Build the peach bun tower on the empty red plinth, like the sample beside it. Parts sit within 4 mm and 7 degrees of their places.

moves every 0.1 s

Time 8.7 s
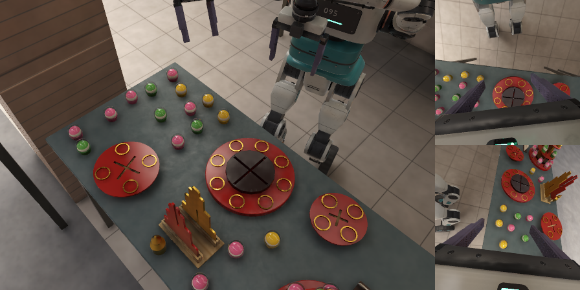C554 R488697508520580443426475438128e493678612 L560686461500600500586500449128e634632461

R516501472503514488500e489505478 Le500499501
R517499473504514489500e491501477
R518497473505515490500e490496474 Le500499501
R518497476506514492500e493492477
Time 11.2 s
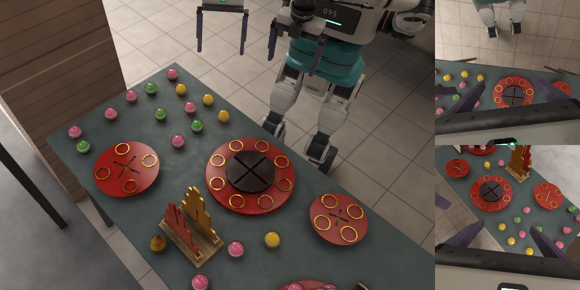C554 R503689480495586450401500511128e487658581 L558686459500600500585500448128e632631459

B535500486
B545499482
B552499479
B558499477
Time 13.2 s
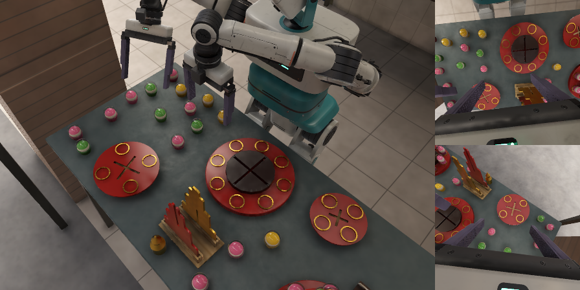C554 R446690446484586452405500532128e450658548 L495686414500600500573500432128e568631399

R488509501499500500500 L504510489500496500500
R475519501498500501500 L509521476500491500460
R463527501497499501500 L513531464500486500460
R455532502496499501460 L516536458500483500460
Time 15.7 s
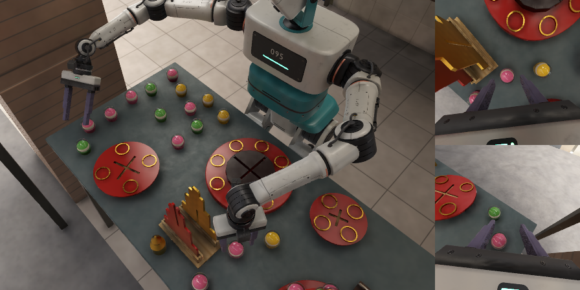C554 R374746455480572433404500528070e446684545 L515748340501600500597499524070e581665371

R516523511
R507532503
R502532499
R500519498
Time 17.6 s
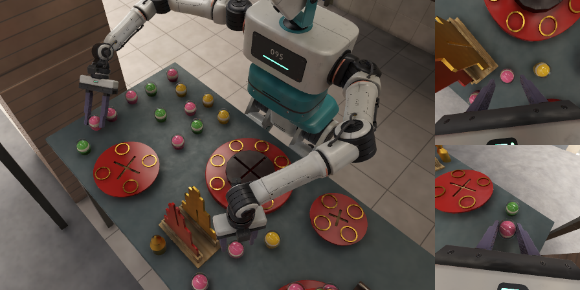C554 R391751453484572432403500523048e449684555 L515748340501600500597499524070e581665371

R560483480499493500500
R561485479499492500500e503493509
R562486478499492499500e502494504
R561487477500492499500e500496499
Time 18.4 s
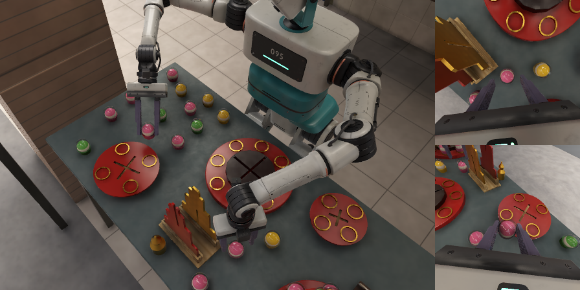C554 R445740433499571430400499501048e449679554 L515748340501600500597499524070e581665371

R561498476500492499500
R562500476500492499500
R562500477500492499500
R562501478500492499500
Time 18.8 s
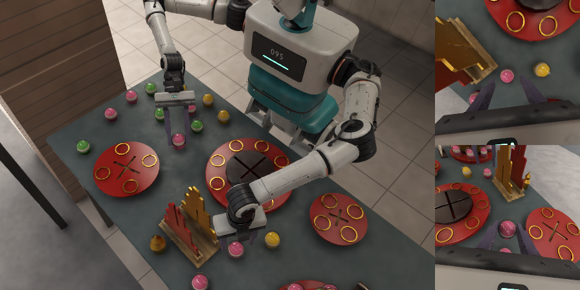C554 R469739423507571430401500490048e444679540 L515747340501600500597499524070e581665371

R562502479500492500500e494501454
R562503480500492500500e497502450
R562503480500492499500e502506446
R562503480500492499500e507507443
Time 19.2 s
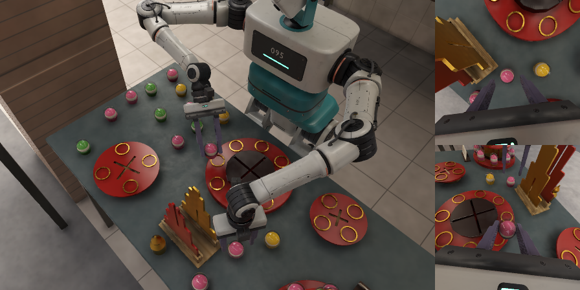C554 R500740412516571432403500476048e443680517 L515747340501600500597500524070e581664371

R562503479500492500500e511506442
R561503479500492500500e518508442 Le500501500
R561504480500492500500e523509444
R562505480500492500500e529509445
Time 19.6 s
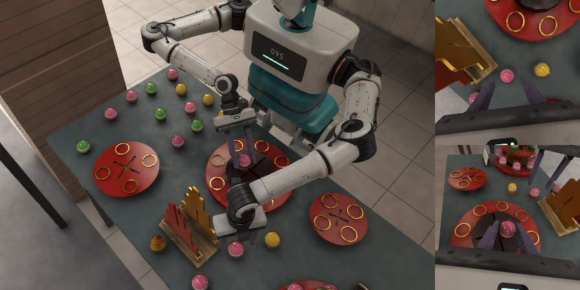C554 R528742403524572435406500465048e451683490 L515747340501600500597500524070e581664371

R562507480500492500500e532508449
R560509480500492500500e534510455
R554511482500493500500e535512462
R537514488499495499500e525513477
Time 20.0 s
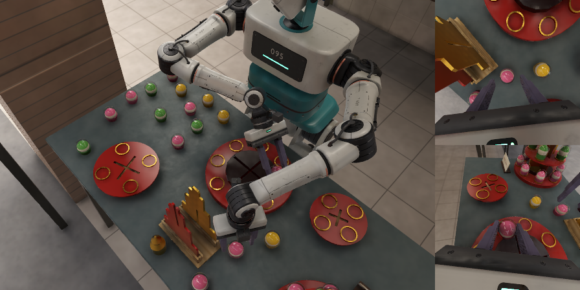C554 R554746394531572439411500454048e466688469 L515747340501600500597499524070e581665371

R518516495
R505510498500499500500
R501503500
hold
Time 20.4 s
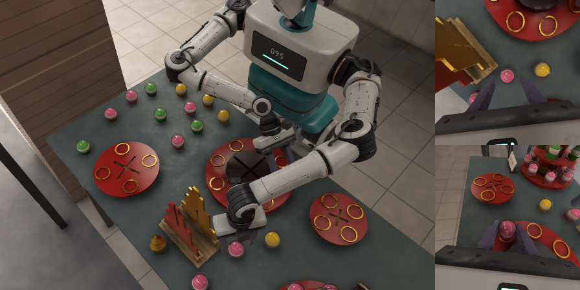C554 R559750392533572439412500452048e470691466 L515748340501600500597500524070e581665371

R499500500
R500501500 L500502500
R500504499 L500514500
R499508499 L500527501500500501500
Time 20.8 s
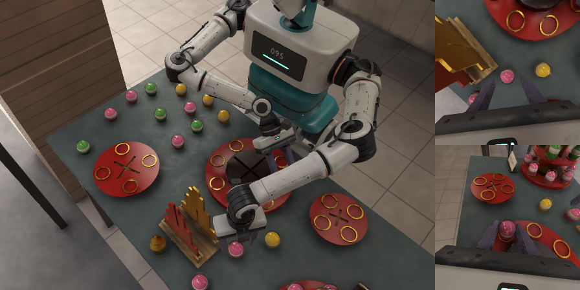C554 R559751392533572439412500452048e470691466 L515750340500600500597500524070e581666371

R499510500 L500532501
R499509500 L500528501
R500505500 L499517501
R500502500
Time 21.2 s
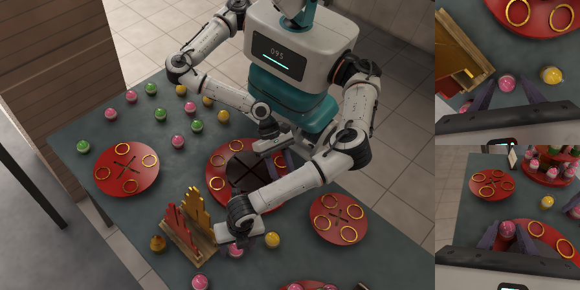C554 R559755392533572439412500452048e470694467 L515762340500600500597500524070e580672370

hold
R500501500500500499516 L500499499500500500476
L500500499
hold
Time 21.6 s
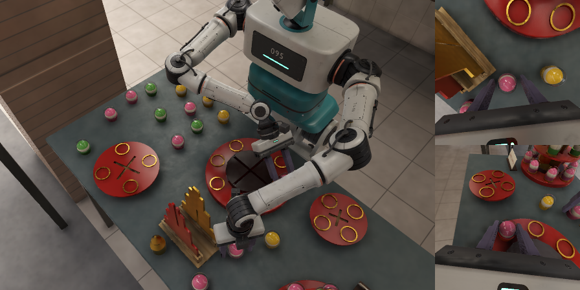C554 R559755392534572439412501452048e470694467 L515761340500600500597500524070e580672370

hold
hold
hold
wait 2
L500500500500500500496
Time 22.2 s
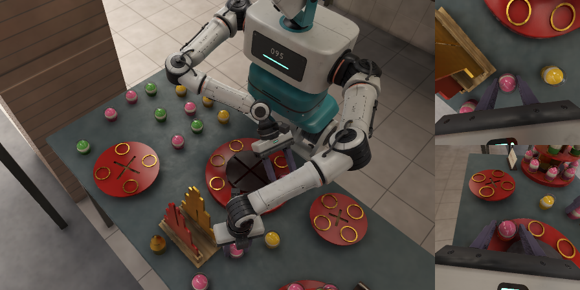C554 R559755392534572439412501452064e470694467 L515762340500600500597500524048e580672370

R500498501 L501497501
R498487503 L503487504
R494476507 L506476510
R482477519e480482516 L516476526
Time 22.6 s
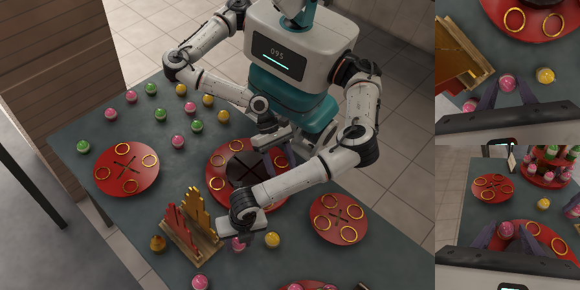C554 R558749394534572439412501452064e468691468 L516756342500600500597501524048e584668369

R470484531499500500506e469484530 L527483542
R459490536e463488543 L533487552e543482496
R450495535e462489554 L535488556e542487498
R444498530501500501500e465483560 L535490554
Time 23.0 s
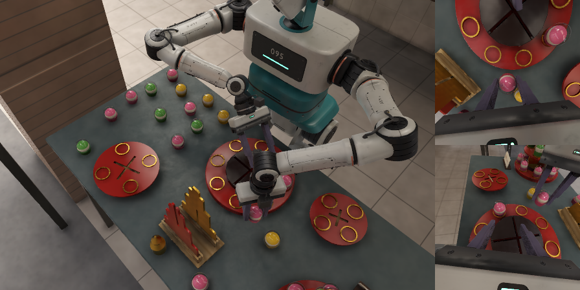C554 R537744410534571438412500452070e453685487 L532749366499600499597502523048e602659368

R441498525502500501500e473479562 L533493550e518496502
R439498521503500501500e480477562 L524504535e517498500
R438498520503500501500e487477561 L512515519e505502499
R439498522502500501500e493482560 L505514507e499504499
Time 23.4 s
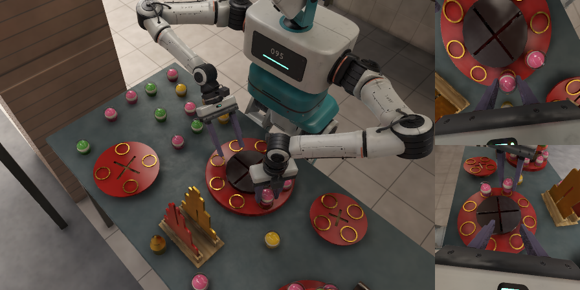C554 R510743420533573440412500452070e444676515 L540752379500600500597500524048e610657368

R440497524502500501500
R441497526
R442499527502499501500 L500500500
R441500527502499502500
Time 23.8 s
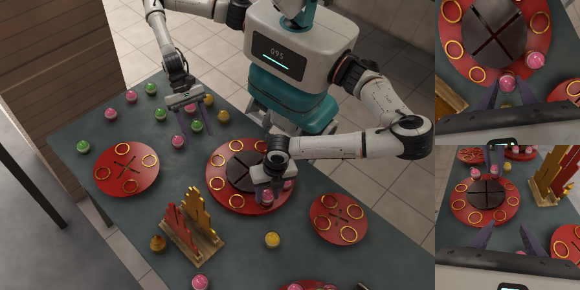C554 R484742432532575442412501452070e445675540 L540752379500600500597500524048e610658368

R441501526502500502500
R442502526502500501500
R442502526502500501500
R442503526503500502500
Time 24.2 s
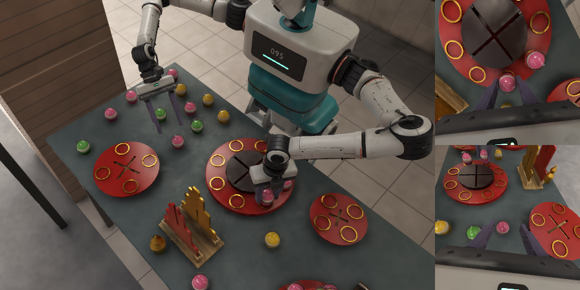C554 R461742443531576443412501452070e449679555 L540752379500600500597500524048e610658368

R441504527e504499507
R442505527502500502500
R442505527502500502500
R442506527503500502500
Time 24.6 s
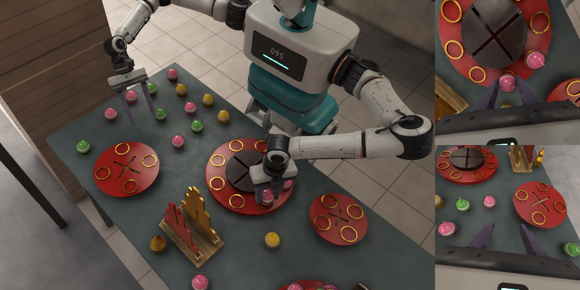C554 R435744455530578446412500452070e450679557 L540752379500600500597500524048e610658368

R442505527
R442505527502500502500
R443505526503500502500
R451505522e492500473
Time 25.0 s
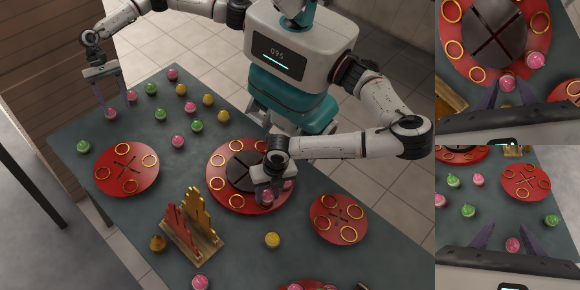C554 R409746467529580448412500452070e447680550 L540752379500600500597500524048e610658368

R463504517
R479502509
R493502503
R498501500501500501500
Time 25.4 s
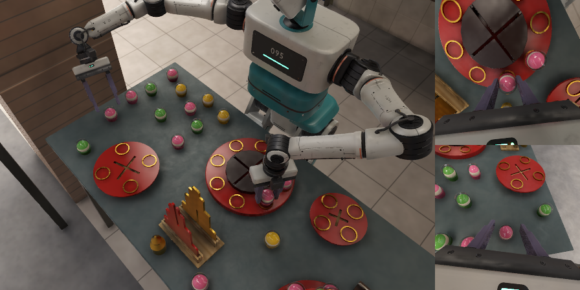C554 R399747472528581449412500452070e445681543 L540752379500600500597500523048e610657368

hold
R500500499
R500501500
R500512500501501501500 L500504500
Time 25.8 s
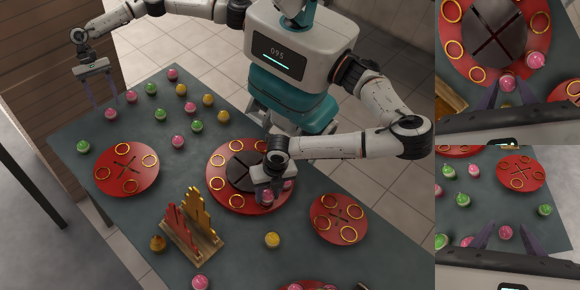C554 R399748472528582449412500452070e445681543 L540752379500600500597500523048e610657368

R500526500 L500509500e500509498
R500531500 L500509500e500512497
R500529500 L500507500e501510497
R500518500 Le501507498
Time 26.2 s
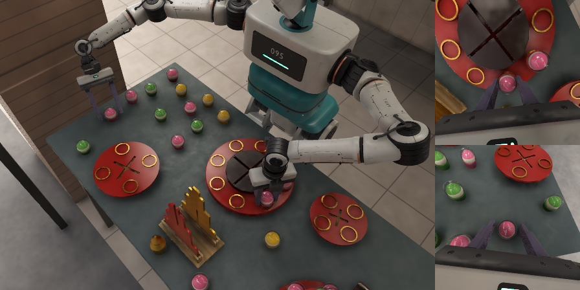C554 R399760472527582450412500453070e445685541 L540756379500600500597500523048e610661367

R500507500 L500502499
hold
R500500501501500500476 L500500500500500500515
hold
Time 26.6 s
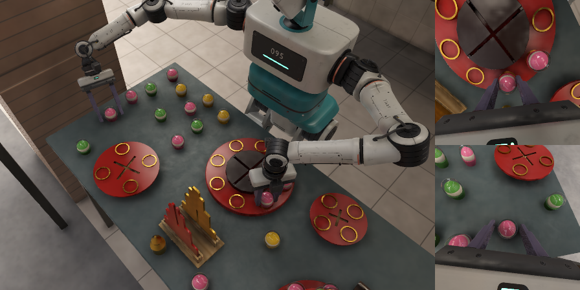C554 R399761472527582450412500453070e444686540 L540756379500600500597500523048e610662367

hold
hold
hold
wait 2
R500499500500500500496
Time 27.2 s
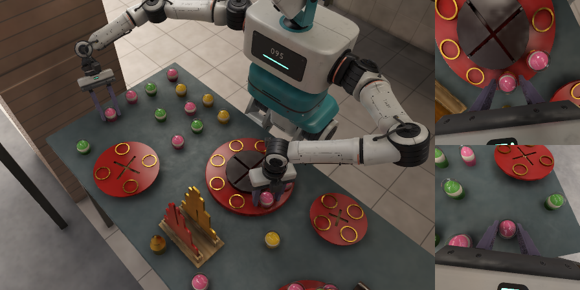C554 R399761472527582450412500453049e444686540 L540756379500600500597500523063e610662367

hold
R500500500
hold
R501499500 L500498500
R504489498 L500486498501499500500
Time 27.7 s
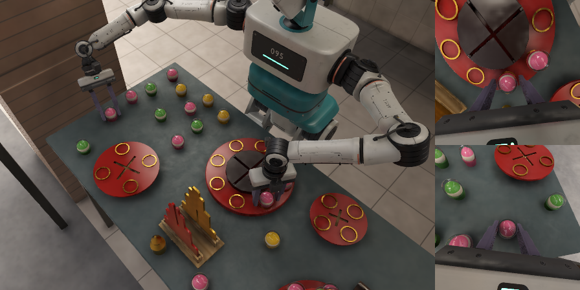C554 R399760472527582450412500453049e445686541 L540755379500600500597500524063e610662367

R508479496499499500500 L499473495502497500500
R525475490499498500500 L497469486504491501500
R544477484499496500500 L493472476507484503506e509495502
R554480480499495500500 L485481468509478504500e502498501
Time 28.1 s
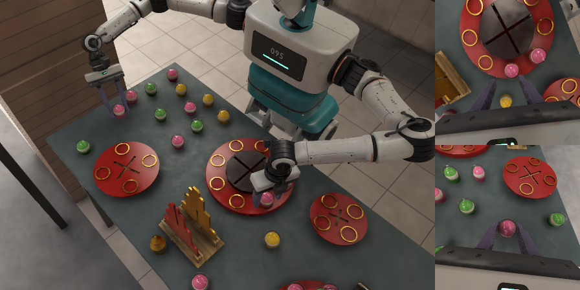C554 R413750467528582450414499449049e447681550 L538742371496600508591500541067e614659368

R557483479499495499500e507492517 L477490463509475505500
R559486479499495498500 L470497461508473506500
R560486479499495498500 L467501461507473507500
R560488481500494499500 L467504460507473507500
